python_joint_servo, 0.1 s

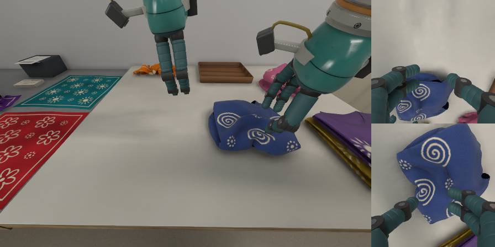R joints 74 63 -75 129 -115 79 -72, 390 -166 893, 25 1 -97, 89 -39 23, 41, tips 0 -30 146, 12 29 147, -12 29 147. L joints 93 40 -82 101 -97 72 81, 456 11 935, 16 -13 -98, 99 0 16, 39, tips 0 28 146, 12 -27 147, -12 -27 147. Torso joints 486. Base. Head 0 42. Camera 192 0 1049, 74 0 -67, 0 -100 0
right.servo_j([1.299, 1.092, -1.309, 2.243, -2.012, 1.384, -1.265])
right.gripper.move(0.041)
right.move_thumb(0.000, -0.030, 0.146)
right.move_index(0.012, 0.029, 0.147)
right.move_middle(-0.012, 0.029, 0.147)
left.servo_j([1.630, 0.706, -1.425, 1.766, -1.690, 1.248, 1.409])
left.gripper.move(0.039)
left.move_thumb(0.000, 0.028, 0.146)
left.move_index(0.012, -0.027, 0.147)
left.move_middle(-0.012, -0.027, 0.147)
torso.move(0.486)
base.move(0.000, 0.000, 0.000)
head.move(-0.002, 0.733)

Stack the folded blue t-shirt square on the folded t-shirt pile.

right.servo_j([1.277, 1.113, -1.276, 2.254, -1.998, 1.388, -1.131])
right.move_index(0.012, 0.028, 0.147)
right.move_middle(-0.012, 0.028, 0.147)
left.servo_j([1.632, 0.702, -1.429, 1.785, -1.709, 1.247, 1.444])
left.move_thumb(0.000, 0.029, 0.146)
head.move(-0.004, 0.734)
